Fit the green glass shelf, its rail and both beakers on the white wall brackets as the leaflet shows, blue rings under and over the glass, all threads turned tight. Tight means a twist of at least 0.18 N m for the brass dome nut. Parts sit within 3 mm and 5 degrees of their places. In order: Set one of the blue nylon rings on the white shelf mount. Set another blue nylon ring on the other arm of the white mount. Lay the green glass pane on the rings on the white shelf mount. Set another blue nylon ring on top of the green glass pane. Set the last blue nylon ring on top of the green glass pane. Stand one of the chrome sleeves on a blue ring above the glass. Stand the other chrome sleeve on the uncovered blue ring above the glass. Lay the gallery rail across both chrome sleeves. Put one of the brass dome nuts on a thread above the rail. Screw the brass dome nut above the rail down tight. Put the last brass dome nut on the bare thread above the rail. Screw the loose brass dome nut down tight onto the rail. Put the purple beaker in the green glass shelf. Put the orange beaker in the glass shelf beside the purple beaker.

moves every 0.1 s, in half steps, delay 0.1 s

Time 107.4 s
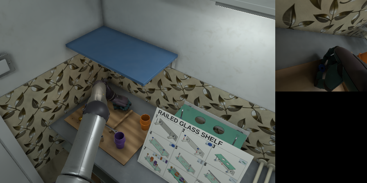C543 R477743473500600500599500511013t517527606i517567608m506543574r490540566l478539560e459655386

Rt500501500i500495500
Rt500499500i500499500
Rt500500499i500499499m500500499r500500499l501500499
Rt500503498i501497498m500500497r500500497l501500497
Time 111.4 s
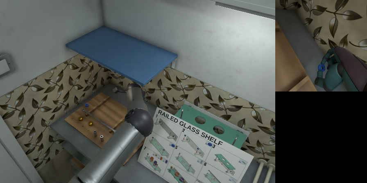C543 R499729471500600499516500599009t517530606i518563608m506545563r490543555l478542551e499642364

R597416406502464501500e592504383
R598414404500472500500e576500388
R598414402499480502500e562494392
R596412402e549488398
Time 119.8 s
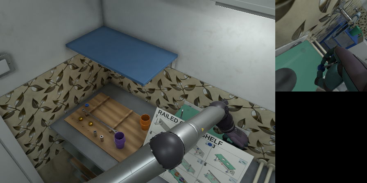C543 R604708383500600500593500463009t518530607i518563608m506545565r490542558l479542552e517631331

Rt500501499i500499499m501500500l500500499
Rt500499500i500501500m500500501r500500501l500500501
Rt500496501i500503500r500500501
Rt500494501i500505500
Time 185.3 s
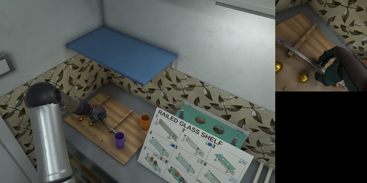C543 R445734446508599494564500577020t515529624i524564625m506564626r490540566l478539560e426615368

Rt500504500i500495500m500494500
Ri500495500m500495500
Rt500503500i500495500m500494500
Rt500504500i500494500m500500499
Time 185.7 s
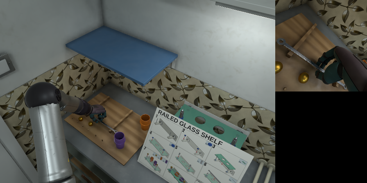C543 R445734446508599494564500577010t515533624i524558626m506558626r490540566l478539560e427616368

Ri500494500
Rt500503499i499498499m500496499l500500499
Rt501511496i498494497m499492498r500500497l501500498
Rt502519493i497491495m499489496l501500497
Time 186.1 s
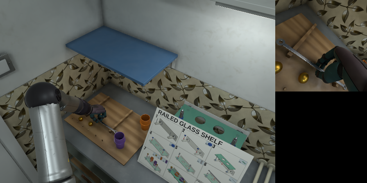C543 R445734446508600494564500577007t515534624i524556626m507556625r490540566l478539560e427615368

Rt502521492i498490496m499490495r500500497
Rt502521492i498490496m499490495r500500497l501500497
R501494498r500500497
R501486498r500500497l501500498
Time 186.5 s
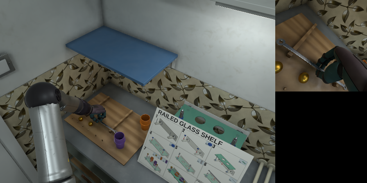C543 R445734446508599494563500577005t515535624i524555625m506555625r490540562l479539556e426616368

R501474498r500500497l500500498
R501464498
R499462496m500490495r500501497l500500498e517478487
R499462496
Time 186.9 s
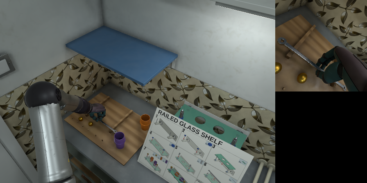C543 R445731446508599494564500577005t515536624i524555625m505555625r490540559l479539554e427614367

hold
R501484498r499501499l500501499
hold
hold
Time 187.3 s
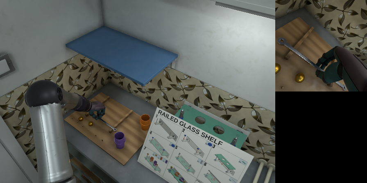C543 R445728446508599494563500577005t515536624i524555625m506555625r490541557l479540552e429611365

Rr500501499l500501499
hold
R501494498
R507486498
R515472499500498500500
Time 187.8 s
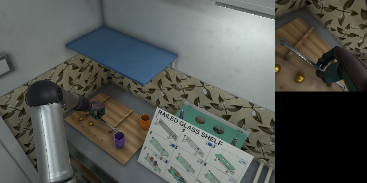C543 R445727446508599494564500577005t515536624i524555625m506555625r490542556l478541551e429611365

R529454495
R543436491500496500500
R563420477500494500500
R579412461500492500500
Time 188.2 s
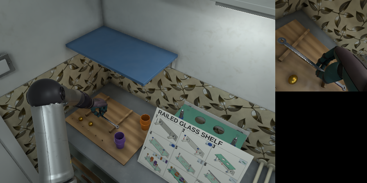C543 R449721446508599494563500578005t515536624i524555625m506555625r490542556l478541551e433608362

R589410441500492500500
R592414428500492500500
R593420417
R593426411501498498500
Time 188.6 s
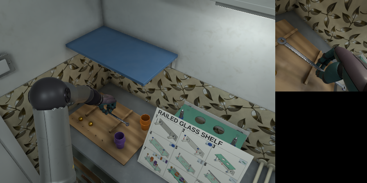C543 R463708438508599494559500581005t515536624i524555625m506555625r490542556l478541551e441598352

R593428407499502497500
R593430405498506499500
R595430405498508499500
R596430408500510500500
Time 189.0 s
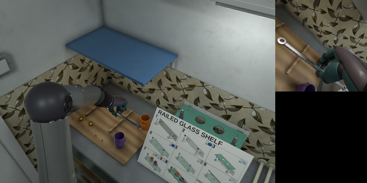C543 R477697424509599494560500580005t515536624i524555625m506555625r490542556l478541551e447590337

R599430413500512500500
R602430416500514500500
R606430422498514499500
R611432428498514499500
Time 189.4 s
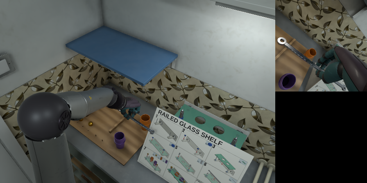C543 R492687411508599493565500576005t515536624i524555625m506555625r490542556l478541551e450585323

R617432436498514499500
R621434441500514500500
R627438450501512498500
R630442459501510498500
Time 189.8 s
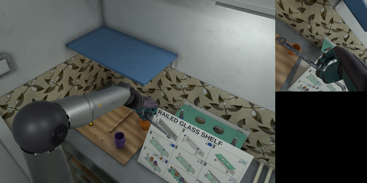C543 R510677402508599492570500571005t515536624i524555625m506555625r490542556l478541551e451583316

R635450467499508497500
R639456477
R642464486t501520492m500489494r500501500l500501500
R644472493500498500500
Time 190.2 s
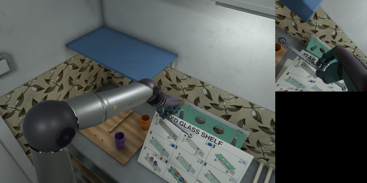C543 R530669397508599491573500568005t515536624i524555625m506555625r490542556l478541551e455584317

R645484502501496498500
R646494511501492498500
R644508517501488498500
R640522524501486498500
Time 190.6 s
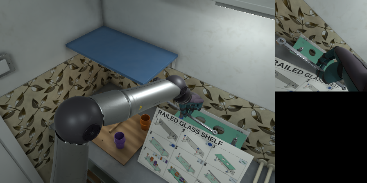C543 R553667398508599491571500570004t515536624i524555625m507555625r490543556l478542551e467588323

R632542528501482498500
R621558530501482498500
R593572525503484499500
R562578517
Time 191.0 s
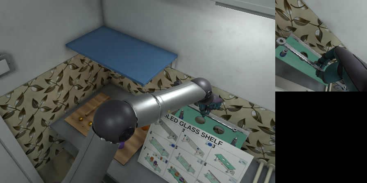C543 R573673403509599491565501576004t515536624i524555625m507555625r490543556l478542551e484597329

R533568509502494501500
R513550504
R502530501
R500514500
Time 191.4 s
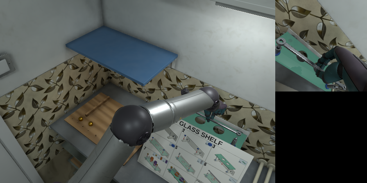C543 R579684404509599492562500578004t515536624i524555625m507555625r490543556l478542551e494604332

R499504497501500498500
hold
hold
hold
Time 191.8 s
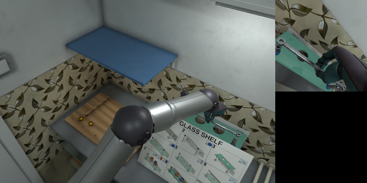C543 R579685404510599492562500578004t515536624i524555625m507555625r490543556l478542551e494605332

hold
hold
R496498499
R496498501
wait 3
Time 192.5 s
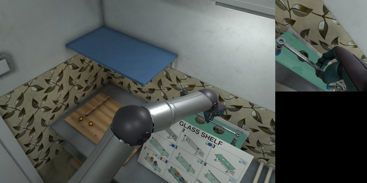C543 R579685405510599492562500578004t515536624i524555625m507555625r490543556l478542551e494604332

hold
R499504497
R499512497
hold
R499508497
hold
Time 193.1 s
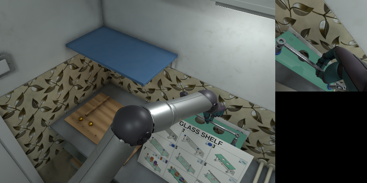C543 R579687405510599493562500578004t515536624i524555625m507555625r490543556l478542551e494605332

hold
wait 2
R499498497499502502500
hold
R499502497
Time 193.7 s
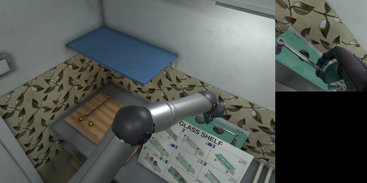C543 R579687404510599492562500578004t515536624i524555625m507555625r490543556l478542551e494605332

R498506499
R498510499
R498512499
R499512497t502520493i498491497m498488494
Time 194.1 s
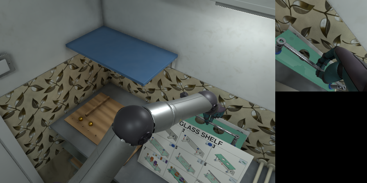C543 R579688404509599492563501578004t515536624i524555625m507555625r490543556l478542551e495605333

R499512497
R499510497
R499512497
R499512497
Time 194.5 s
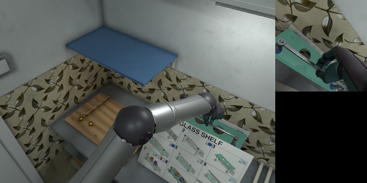C543 R579691404509599492563501578005t515535624i524555626m505555625r490543556l478542551e495606333

R499512497
hold
hold
hold
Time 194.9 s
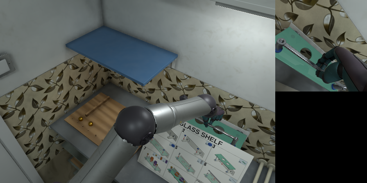C543 R579692404509599492563500578005t515535624i524555626m504555625r490543556l478542551e496607333

R499502497t502516494i499493497m501491495
Rt500505498i500498499m500497498
Rt500499500i500501500m500501500
Rt500497500i500503500m499503500
Rt500495500i500505500m499505500
Rt500491500i500512500m500511500r500498503l501498502
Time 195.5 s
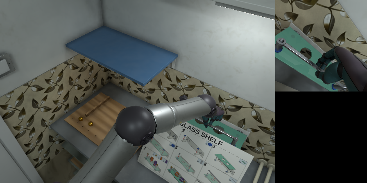C543 R579693404509599492563500578008t515533624i524557626m505557625r490543556l478542551e496607334

R498498499t500495500i500509500m501509500r500497504l500499503
Rm502505500r500498507l501498505
Ri500501500l500499503
Ri500499500r500500504
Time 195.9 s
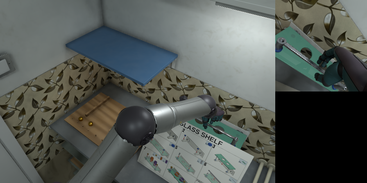C543 R579693404509599492563501578025t515527624i524567625m505567625r490540561l478540554e496607334

Rr500500502l500500502
Rr500500502
Rr500500502
Rl500500502
hold
R499496497t500495500i500505500m500505500
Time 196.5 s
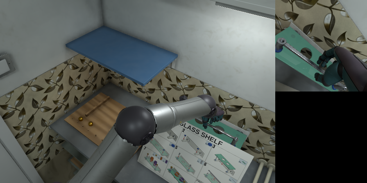C543 R579693404509599492563501578024t515527624i524566625m506566625r490540566l478539558e496607334

R499486497l501500501
R496470499
R488448498500504500500
R473430499500506500500
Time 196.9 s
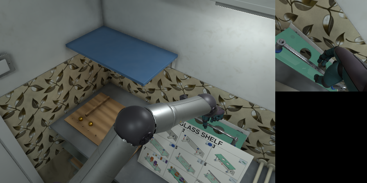C543 R579691404509599492563501578034t515522624i524571625m506571625r490540566l479539560e495606333

R448414497500510500500
R422406493500514500500
R399406487502518501500
R384416482501518503500
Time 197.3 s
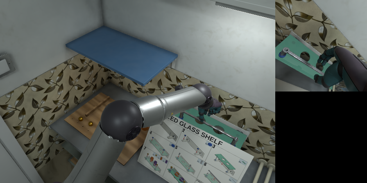C543 R571678404509599492567500574034t515522624i524571625m506571625r490540566l479539560e487600332

R372432478503518503500
R365448474503514503500
R359466474503510503500
R356482475503506503500
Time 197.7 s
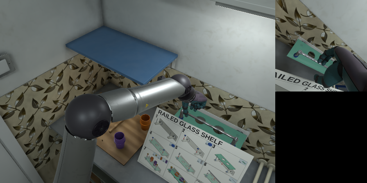C543 R552668401507600493573500568034t515522624i524571625m506571625r490540566l479539560e470590327

R355500479503502503500
R355516485503498505500
R357530492503494505500
R359540499503492505500
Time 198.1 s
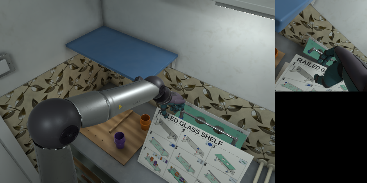C543 R529668399505600495574500567034t515522624i524571625m506571625r490540566l479539560e456585318

R363548507501490503500
R365554514501488503500
R366560522501486503500
R370562530503484503500
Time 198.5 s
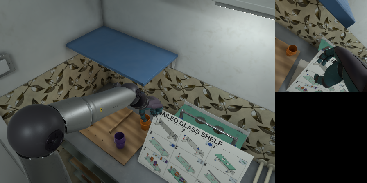C543 R508675400504600496571500571034t515522624i524571625m506571625r490540566l479539560e450583313

R372564535503482503500
R375566540503480503500
R377568545501480503500
R380568550501480503500
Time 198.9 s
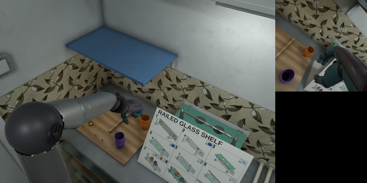C543 R489685406503600498564500577034t515522624i524571625m506571625r490540566l479539560e448583315

R380568555501482503500e492516567
R383568558503482503500e486520573
R386568563503480503500
R389568566503480503500
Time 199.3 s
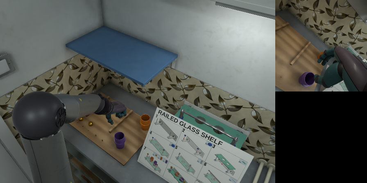C543 R471696415502600498556500583034t515522624i524571625m506571625r490540566l479539560e447585324

R390570569501480503500
R394570572501482503500
R395572572501482503500
R399572574501482503500
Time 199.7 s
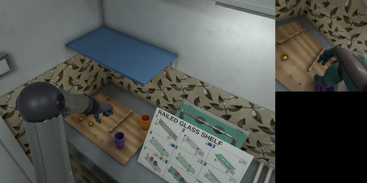C543 R454707426501600499547500588034t515522624i524571625m506571625r490540566l479539560e442590338

R403576575502482501500
R408580572502482501500
R424582563502486501500
R444578547502490501500
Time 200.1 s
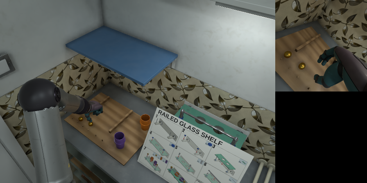C543 R439719438501600499538500592034t515522624i524571625m506571625r490540566l479539560e434599352

R465564528
R483548513502496501500
hold
hold
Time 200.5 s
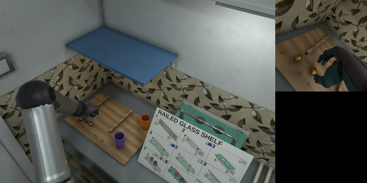C543 R434729443500600500535500594034t515522624i524571625m506571625r490540566l479539560e426608360

R499504497
hold
hold
hold
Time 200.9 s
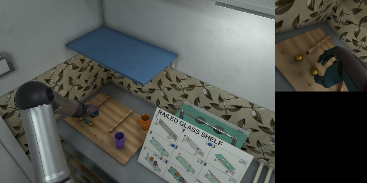C543 R433730444500600500535500594034t515522624i524571625m506571625r490540566l479539560e424609361

hold
hold
R501498496
R503498497
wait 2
R502508494
R501520492
R501534492
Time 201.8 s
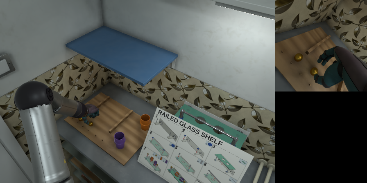C543 R434731443500600500535500594034t515522624i524571625m506571625r490540566l479539560e424609361

R500540494
R502536494
R501526496
R501514496
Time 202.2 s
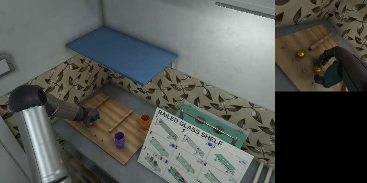C543 R434737443500600500535500594034t515522624i524571625m506571625r490540566l479539560e417614363

hold
hold
R499500497
hold
hold
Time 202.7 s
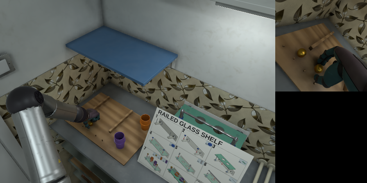C543 R434738443500600500535500594034t515522624i524571625m506571625r490540566l479539560e414616364

Rt500505500i500495500m500496500
hold
Rt500505500i500495500m500496500
Rt500504500i500495500m500496500
Rt500504500i500495500m500496500
